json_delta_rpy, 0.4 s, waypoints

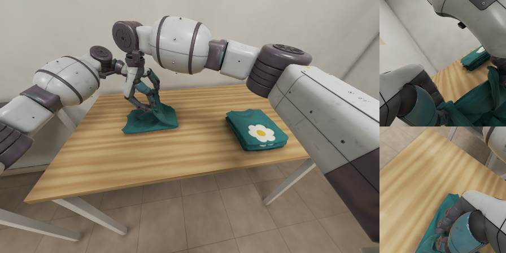R 758 69 935, 0 -51 -86, 0 86 -51, 0, tips 24 51 152, 32 70 155, 6 68 153. L 910 65 931, 0 -41 -91, 0 91 -41, 0, tips 22 -51 151, 25 -71 154, 6 -67 153. Base. Head -10 42. Camera 258 -15 1246, 73 -13 -67, -17 -98 0

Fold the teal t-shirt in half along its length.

{"right": {"position": {"x": 0.1, "y": 42.9, "z": -26.7}, "rotation": {"roll": -5.2, "pitch": -0.2, "yaw": -0.1}, "thumb": {"thumb_x": 1.8, "thumb_y": 27.8, "thumb_z": -13.0}, "index": {"index_x": -3.1, "index_y": -21.4, "index_z": -9.1}, "middle": {"middle_x": 0.5, "middle_y": -9.0, "middle_z": -4.4}}, "left": {"position": {"x": 0.4, "y": 42.6, "z": -26.8}, "rotation": {"roll": -3.8, "pitch": 0.1, "yaw": 0.0}, "thumb": {"thumb_x": 4.0, "thumb_y": -26.1, "thumb_z": -12.2}, "index": {"index_x": 3.3, "index_y": 23.4, "index_z": -9.8}, "middle": {"middle_x": 0.7, "middle_y": 6.8, "middle_z": -3.2}}, "base": {"forward": -0.1, "left": 0.0, "turn_left": 0.0}}
